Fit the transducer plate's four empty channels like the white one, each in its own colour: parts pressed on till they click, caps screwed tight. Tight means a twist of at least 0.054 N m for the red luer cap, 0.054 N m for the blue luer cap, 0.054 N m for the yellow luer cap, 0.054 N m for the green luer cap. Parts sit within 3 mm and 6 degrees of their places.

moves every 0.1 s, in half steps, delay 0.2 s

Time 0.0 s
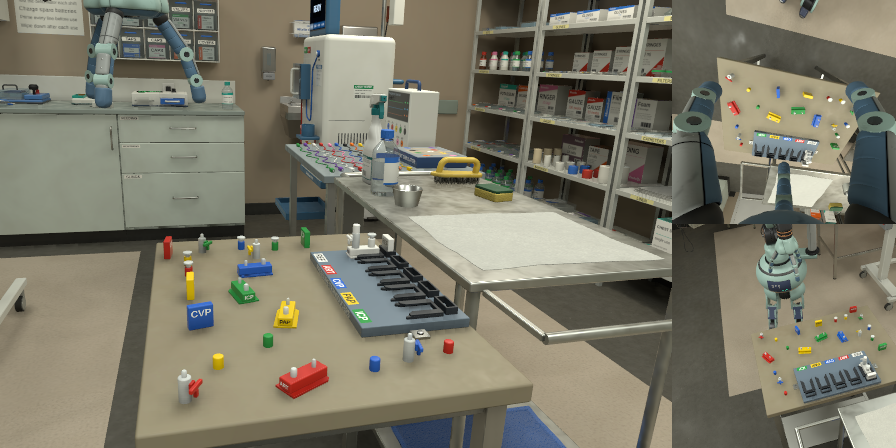C516 R436510428500600500505500600142t500418647i571541647m429541647e353435406

hold
B504500503
B513502510
B526504520
B539506529
B550507537
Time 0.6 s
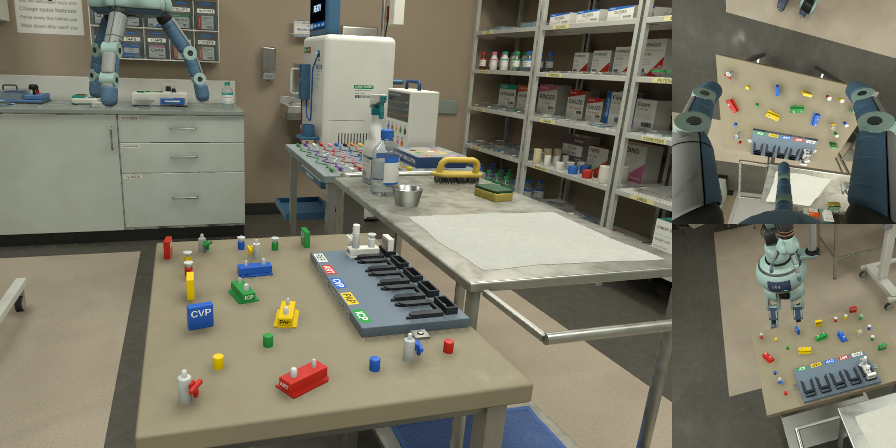C516 R438510430500600500503500600142t500418647i571541647m429541647e355435407

B557508543
B561509546
B562510547
B560510546
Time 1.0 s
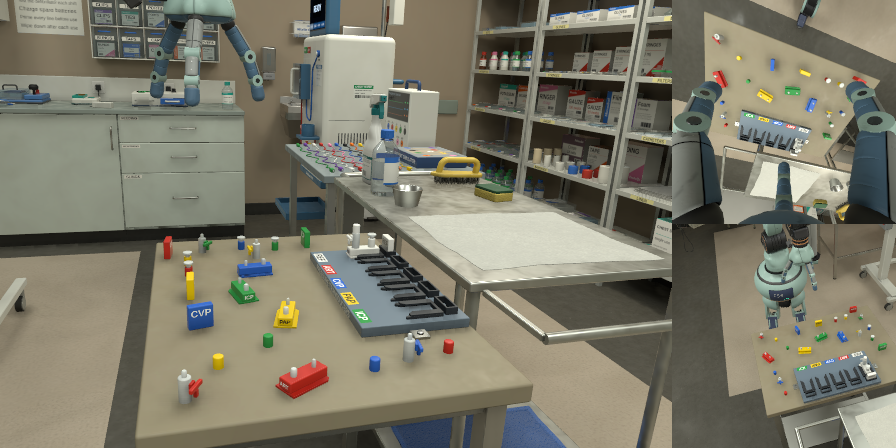C516 R457510445500600500492500600142t500418647i571541647m429541647e374435412

B555509542
B547508536
B537506529
B526504520
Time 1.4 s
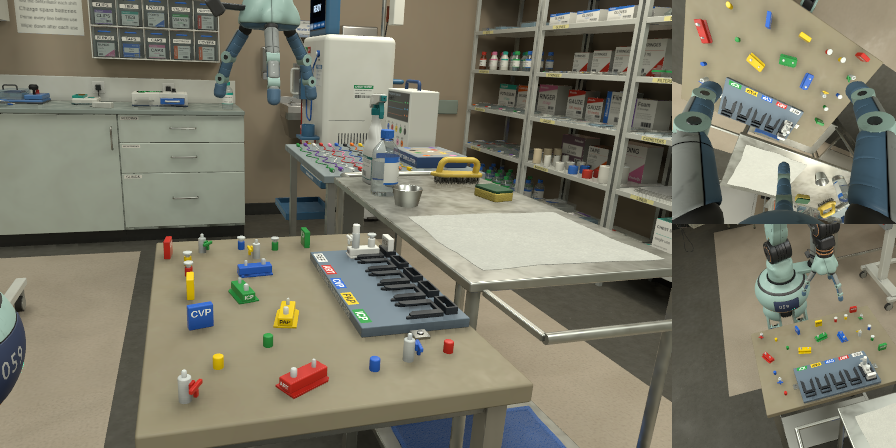C516 R476511466500600500479500598142t500418647i571541647m429541647e399435422

B512501509
hold
hold
hold
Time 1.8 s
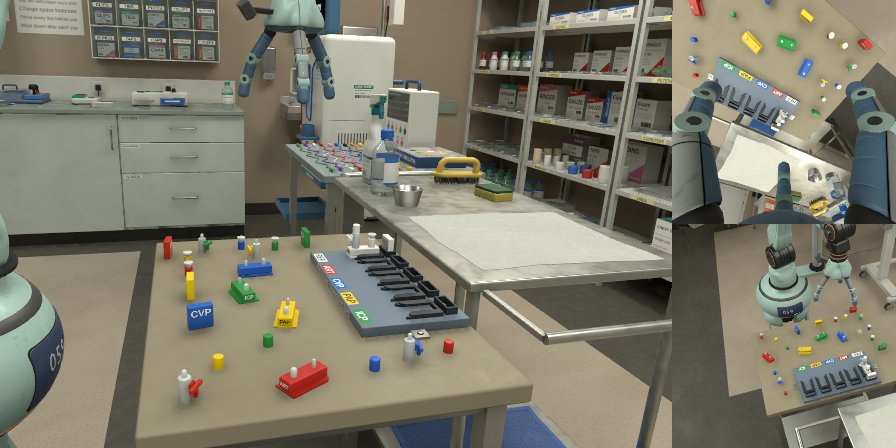C516 R482511474499600500474500596142t500418647i571541647m429541647e409435428

hold
hold
hold
hold
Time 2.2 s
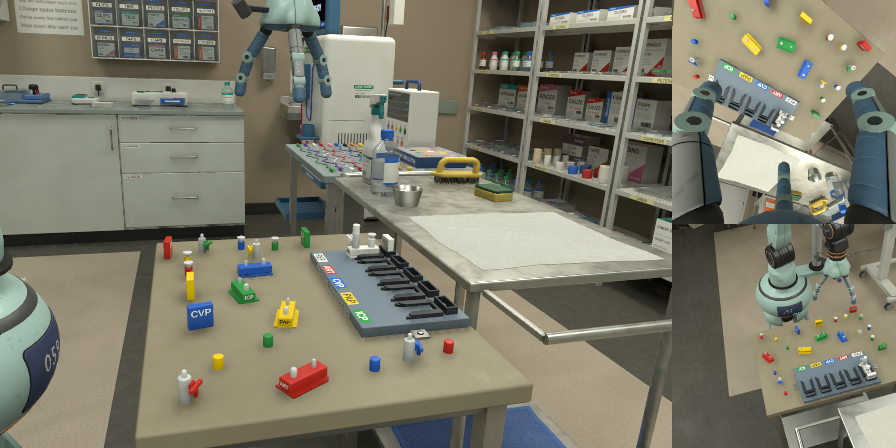C516 R481511474500600500474500597142t500418647i571541647m429541647e409435427

hold
hold
hold
hold
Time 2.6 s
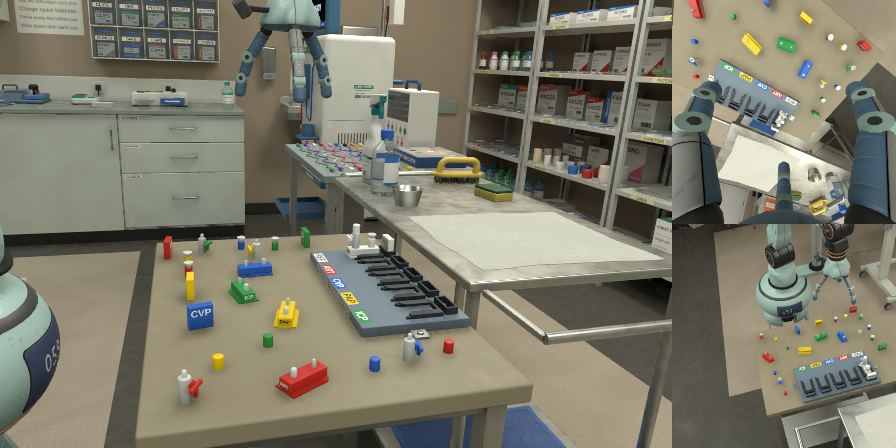C516 R481510474500600500474500597142t500418647i571541647m429541647e409435427

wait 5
R493496504t500508500i493496500m507496500
R484492507t500512500i490494500m510494500
R468494513t500511500i490495500m510495500
R457498519500502500500t500508499i491495499m509495499
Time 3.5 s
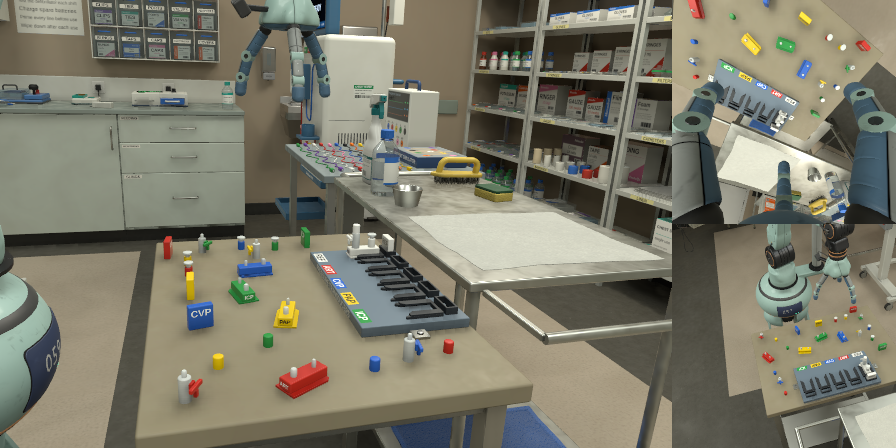C516 R480510474500600500474500597138t500423647i567538647m433538647e409435427

R451500524t500506500i491495500m509495500
R450500525500502500500t500505500i491494500m509494500
R447500525t500506500i490494500m510494500
R447500522501502501500t500507500i490494500m510494500
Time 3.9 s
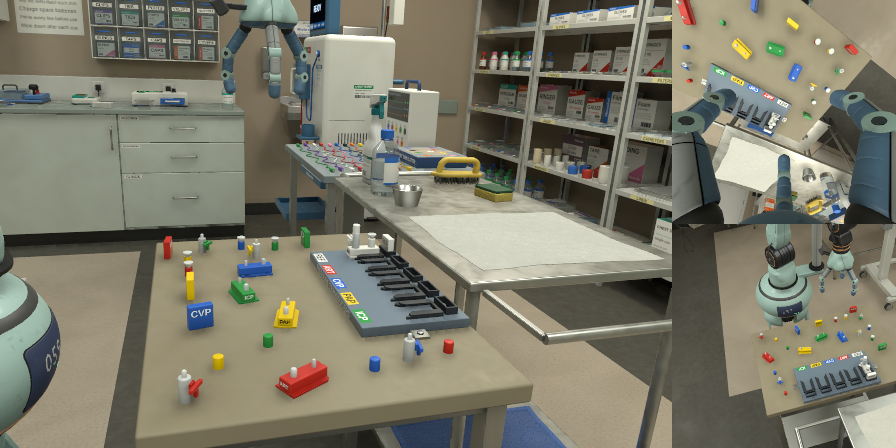C516 R471510479500600500475500597112t500434647i554532647m446532647e404433426

R447500522t500508500i490494500m510494500
R447500525501502501500t500508500i490494500m510494500
R447500525t500508500i490494500m510494500
R448500524500502500500t500508500i489494500m511494500
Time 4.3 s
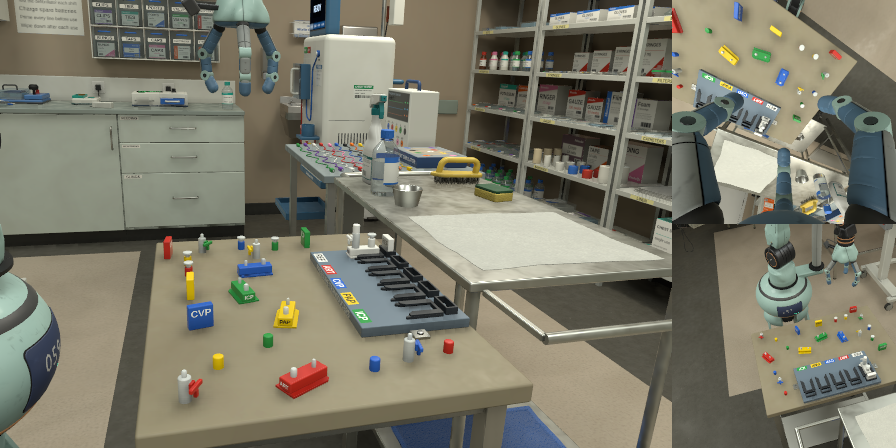C516 R459510484500600500476500597088t500443647i543525647m457524647e399432424

R448504524t500508500i489494500m511494500
R448508524501502501500t500511500i489494500m511494500
R453516523t500512500i489494500m511494500
R454524521501502501500t500512500i495497500m505497500
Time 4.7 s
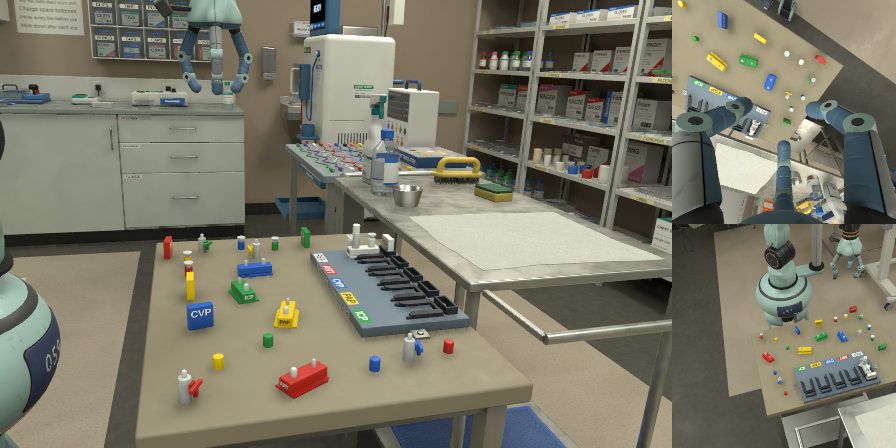C516 R448510489501600500478500597062t500453647i530517647m470517647e396431422

R458532520t500512500i495497500m505497500
R460538519499502501500t500513500i497498500m503498500
R464542517t500504499i494496498m506496498
R467544515501502501500t500515494i479488489m521488489
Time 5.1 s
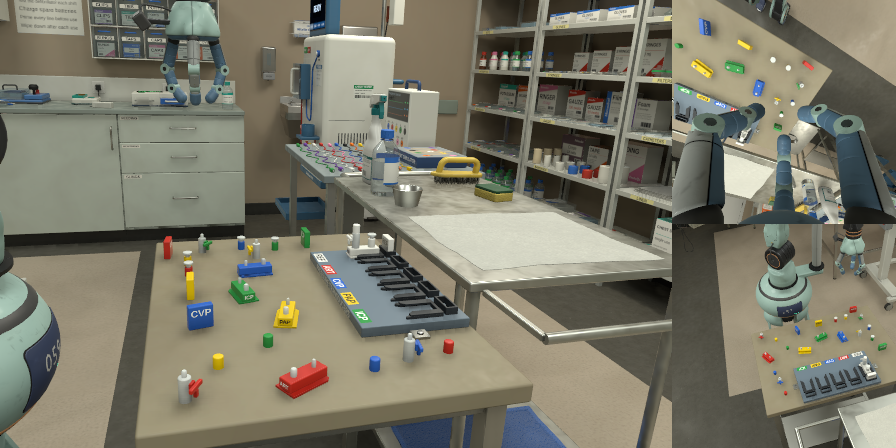C516 R439516494500600500479500598040t500469647i522513647m478513647e395431421

R470546512t500505499i494497498m506497498
R473548512501502501500t500513495i487493493m513493493
R476550512500502500500t500497503i511506505m489506505
R477552511500504500500
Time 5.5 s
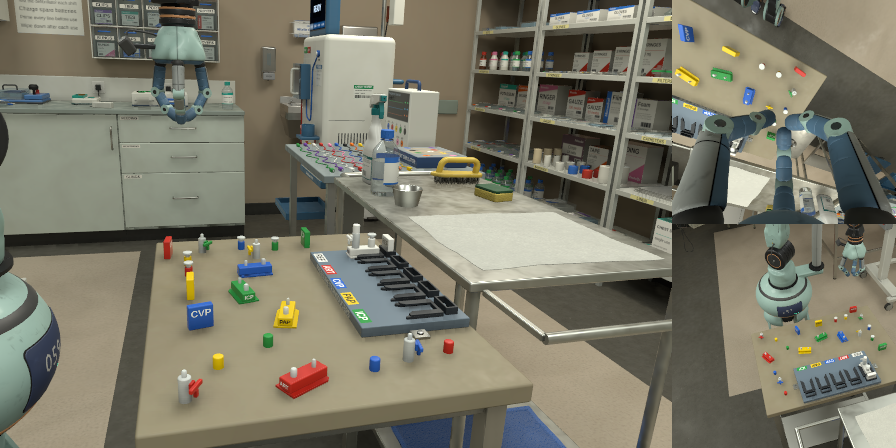C516 R432526497500600500480500598012t500480644i510506642m490506642e396431424

R478554509
R481552507t500497501m495503502
R484552507
R484554507500502500500
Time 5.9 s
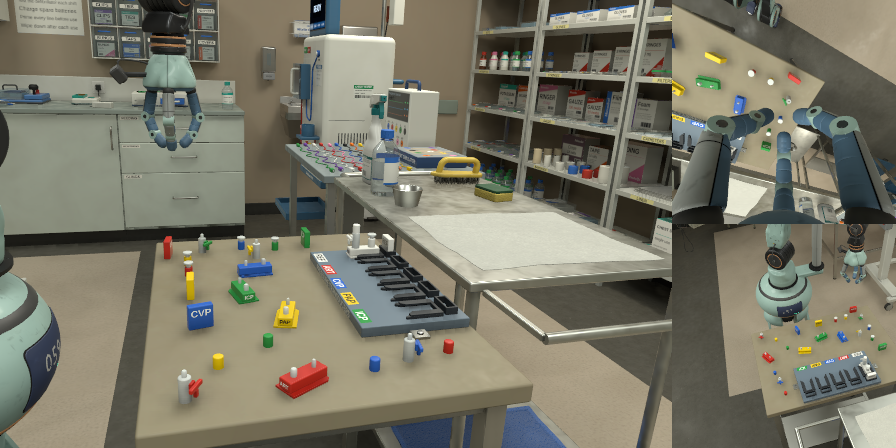C516 R427537499500600500482500598028t500478646i519511646m481511646e398432429

R487556507
R487556504503502500500
R490556504503502500500
R490556504500502500500
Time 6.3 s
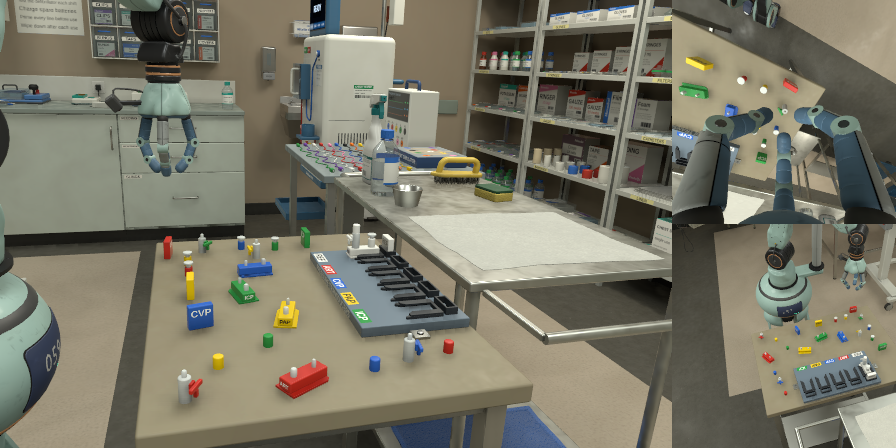C516 R424549501500600500483500599030t500477646i519511646m481511646e400434435

R493556504
R494558503
R496558501
R496556501
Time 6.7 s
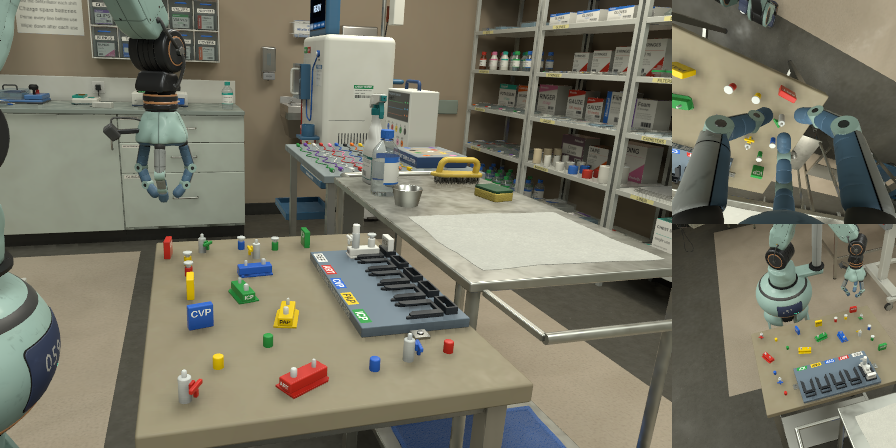C516 R422561502500600500484500599030t500477646i519511646m481511646e403437442

R496552501
R497546500
R499534499
R500522500
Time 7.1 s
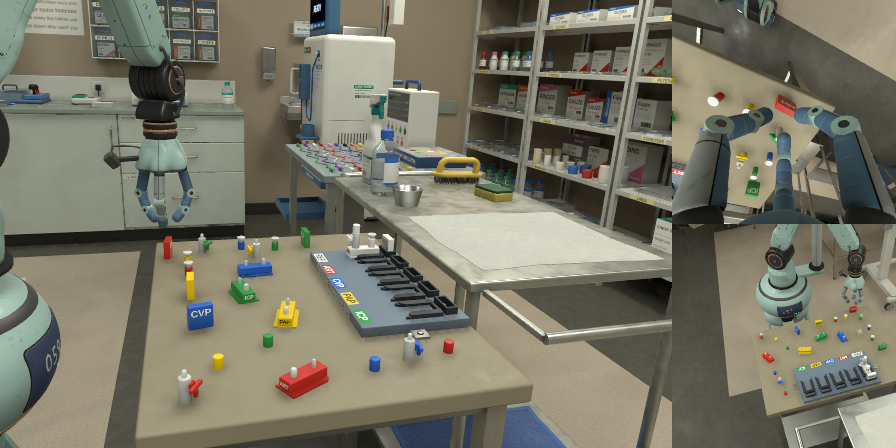C516 R421573502500600500484500599030t500477646i519511646m481511646e406441451

R500510500
R500504500
hold
hold
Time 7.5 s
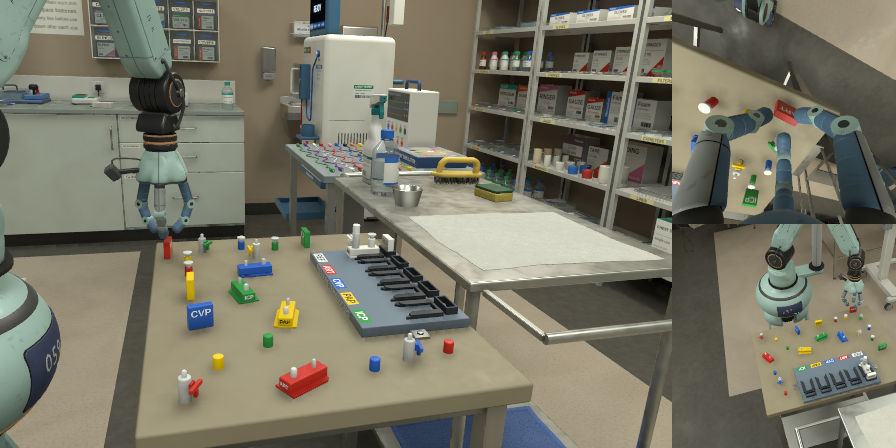C516 R421578502500600500484500599030t500477646i519511646m481511646e407443455

hold
R504506496500502500500
R507512493
R504520496
R501526499
R500526500
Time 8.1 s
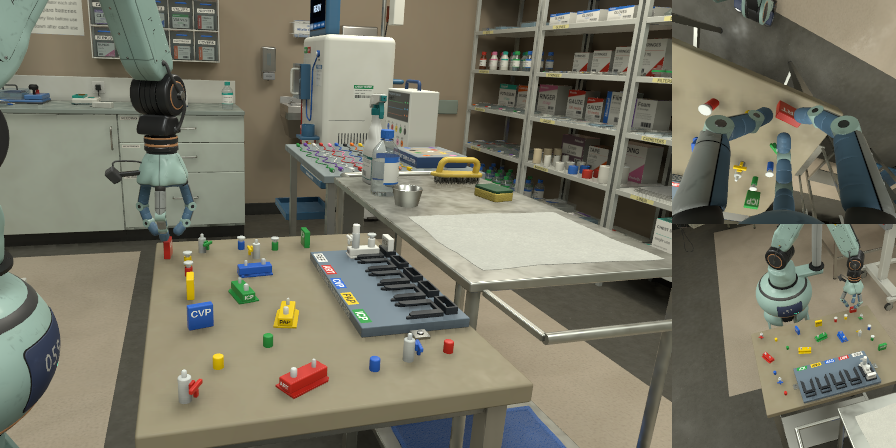C516 R422579501500600500485500599030t500477646i519511646m481511646e408444455

R500524500
R500516500
R500508500
hold
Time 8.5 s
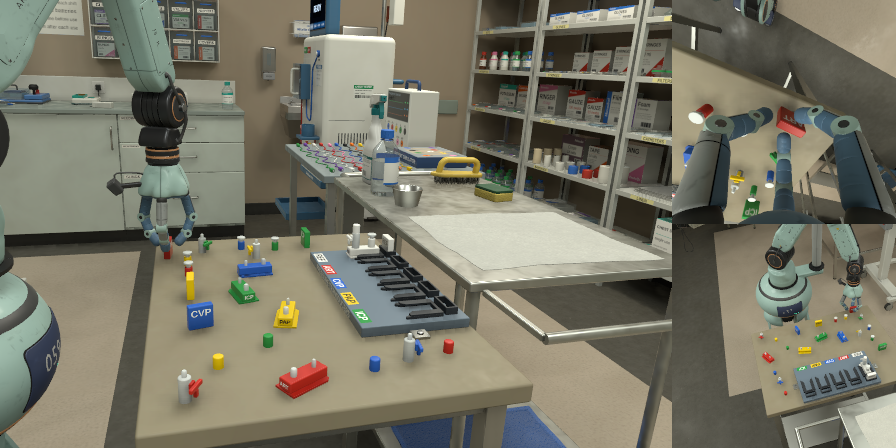C516 R422584501500600500485500599030t500477646i519511646m481511646e410446459

hold
Rt500505500i496498500m504498500
hold
Rt500505500m504498500
Rt500505500i496498500m504498500
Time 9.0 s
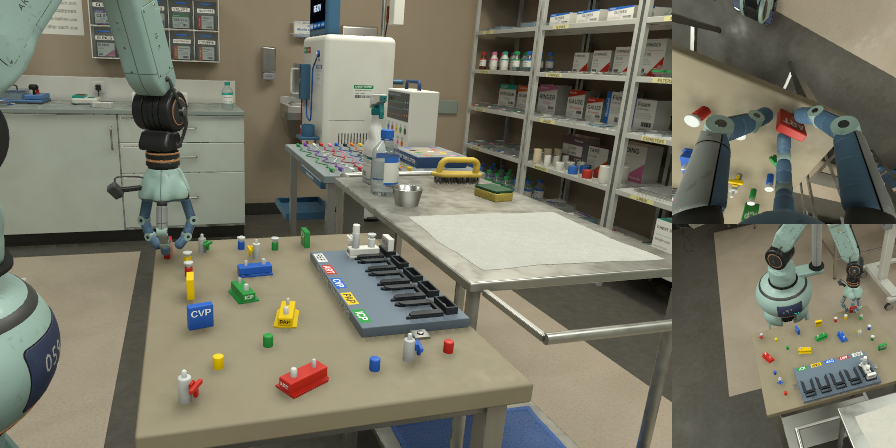C516 R422585501500600500485500599028t500478646i519511646m481511646e410447460

Rt500505500i496498500m504498500
Rt500505500m504498500
Rt500505500i496498500m504497500
Rt500501500i499500500m501499500
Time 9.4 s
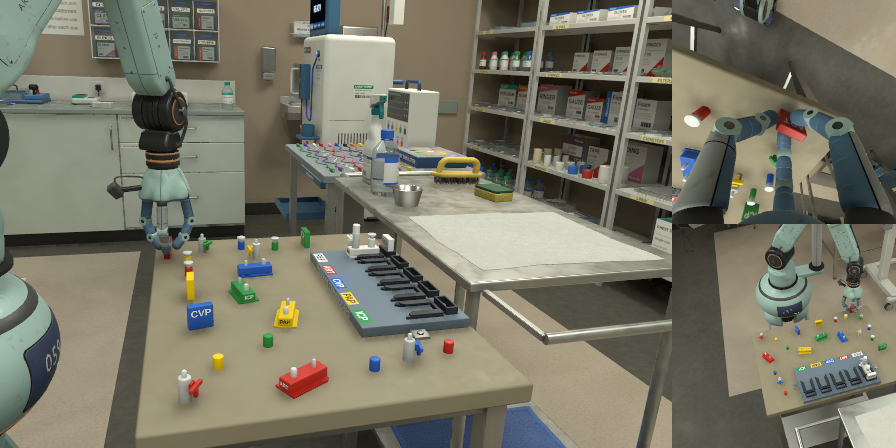C516 R422585501500600500485500599016t500485646i514508646m486508647e410447460

Rt500502498i495497497m505497497
Rt500505497i491495495m509495495
Rt500508496i489494494m511494494
Rm510495494
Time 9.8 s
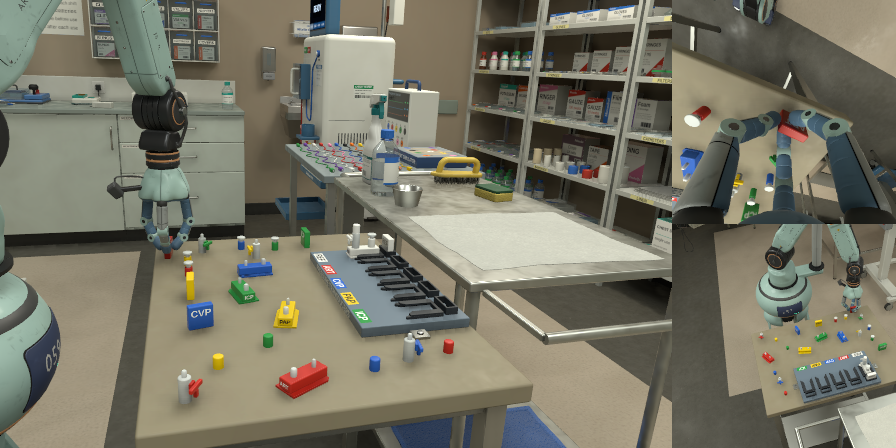C516 R422585501500600500485500599012t500487647i513508647m488507647e410447460

hold
Rt500506497
Rm510496495
R500498500
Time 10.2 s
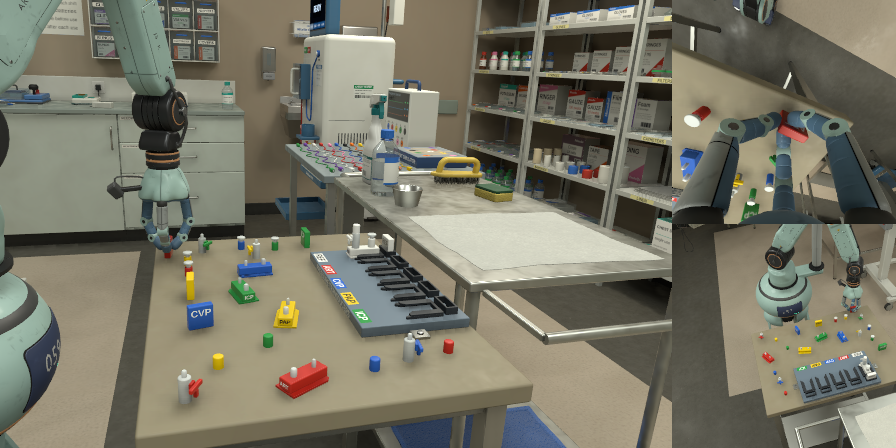C516 R422585501500600500485500599010t500488646i512507646m489506646e410447460

R500480500
R504458499
R526436498501500499500
R553426495500498497500
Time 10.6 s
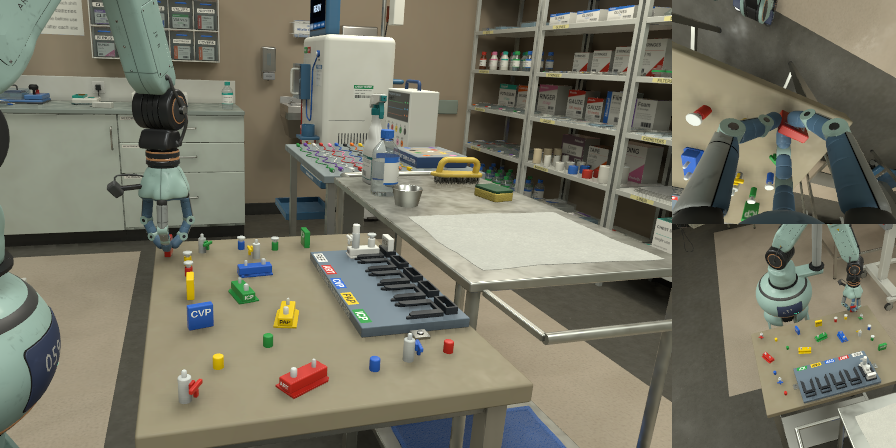C516 R422584501500600500485500599010t500488646i512507646m489506646e410446459

R585444491499498496500
R609470491497496494500
R622488490497496494500
R625498490497496494500
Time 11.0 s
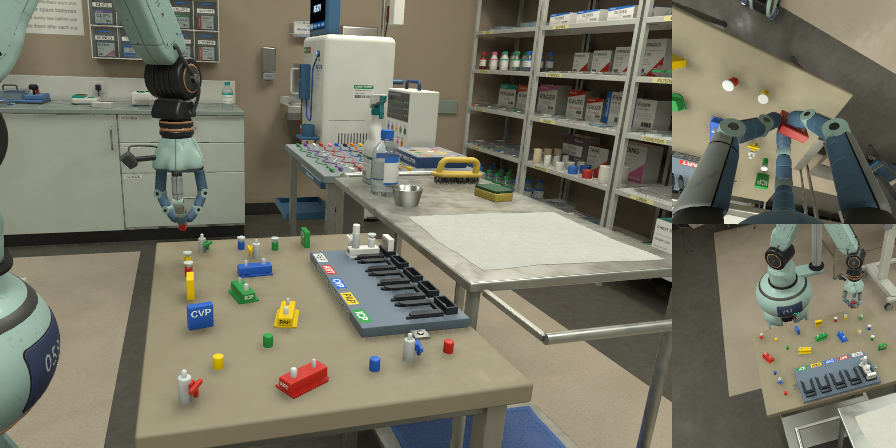C516 R433570500502600501484499599010t500488646i512507646m489506646e409441449

R625502490499496493500
R623502488499496493500
R623502488497496491500
R623502488497496491500
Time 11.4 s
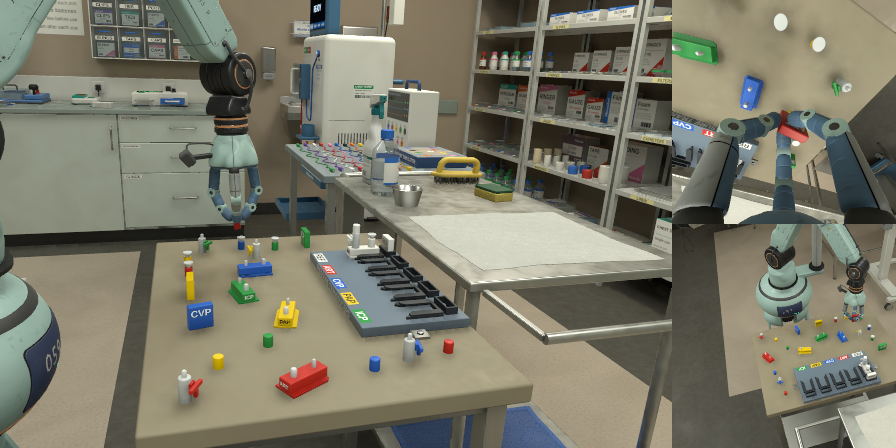C516 R459569497505600500481501598010t500488646i512507646m489506646e419445449

R625502490499496493500m511497495
R626504488499496493500
R623504488497496491500
R623502488497496491500
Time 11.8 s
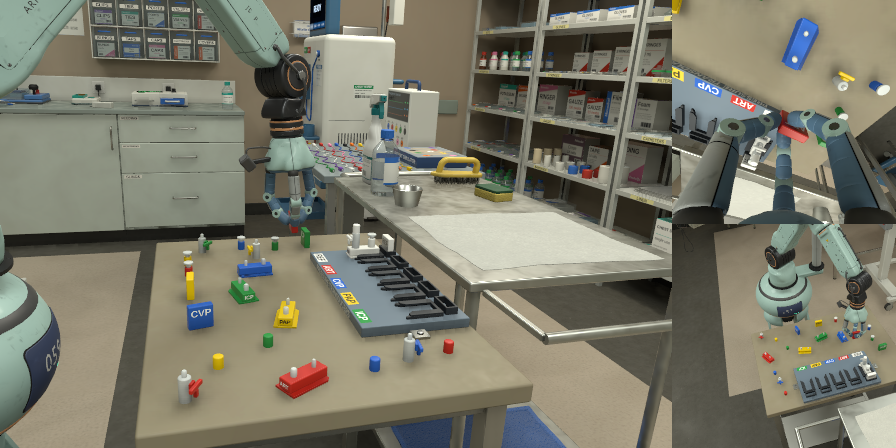C516 R486568494509600499478503598010t500488646i512507646m489506646e430452450

R625502490499496493500
R622504490499496493500
R609516491499496493500
R591526491499496493500
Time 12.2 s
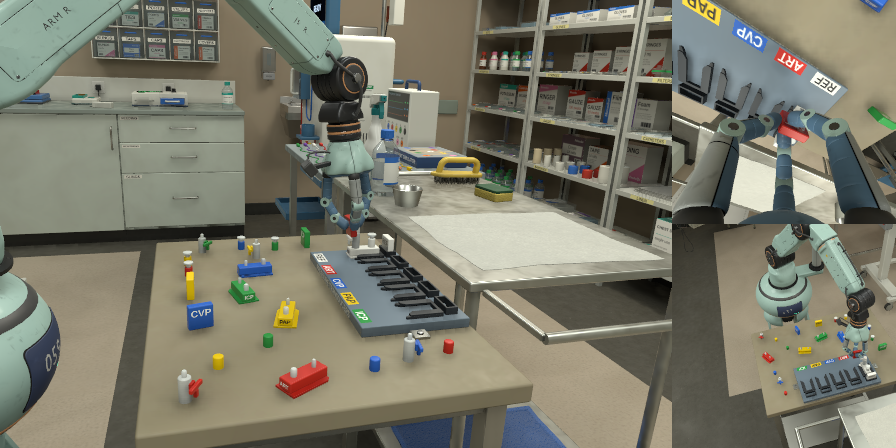C516 R513568492513599498475506597010t500488646i512507646m489507646e442462451

R552536497
R518538499
R501526501
hold
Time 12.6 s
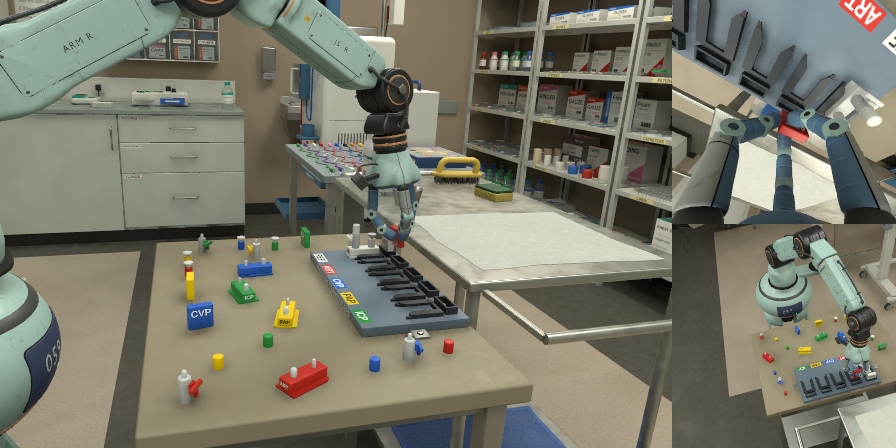C516 R531573490516599497473507596010t500488646i512507646m489507646e452475452

hold
Ri489496494
hold
hold
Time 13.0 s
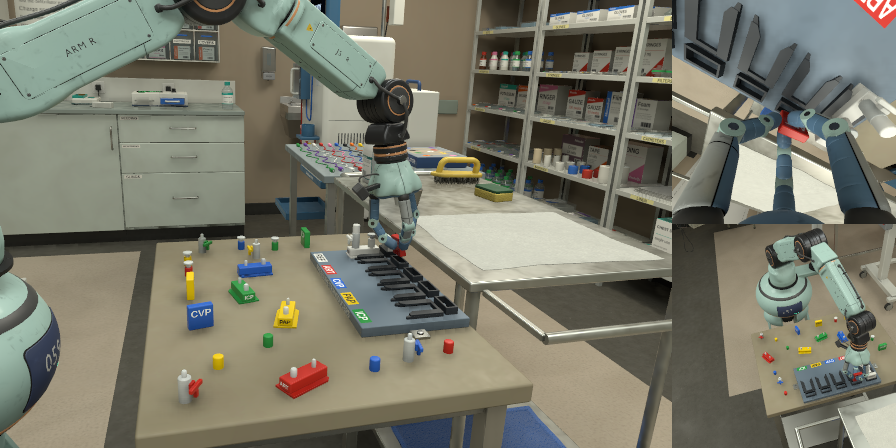C516 R531576490517598497473507596010t500488646i512507646m489507646e453477452

hold
R502504496500502500500
R502506493500504500500
R502508493
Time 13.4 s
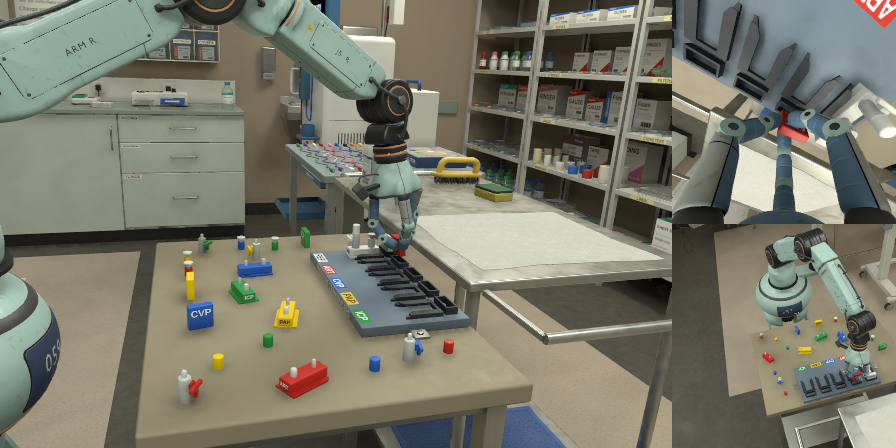C516 R531576490517598497473507596010t500489645i512507646m489507646e453477453

R500506497
R496506501
R494504503
R497504503
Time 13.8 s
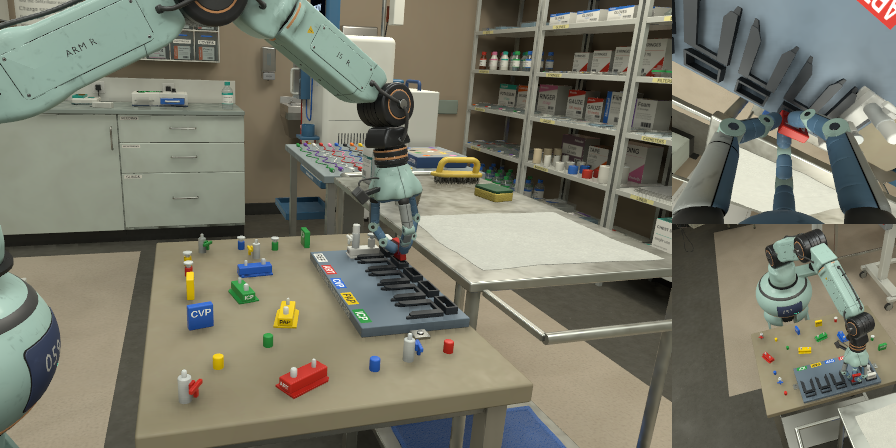C516 R532578489517598497475507596010t500489645i512507646m489507646e453477452

R500504503500500503500
R504506502503500509500
R507508499504500513500
R504506499502500511500
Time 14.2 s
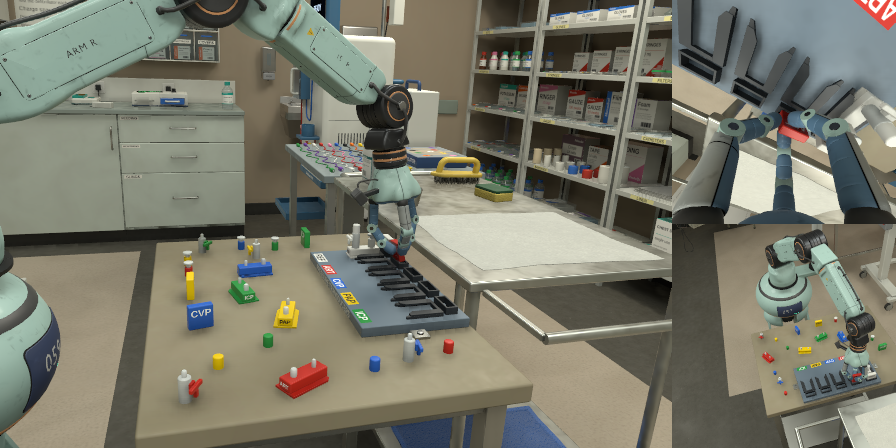C516 R531579489516599497475507597010t500489645i512507646m489507646e454477453

hold
hold
R500500500
R501502499501502501500
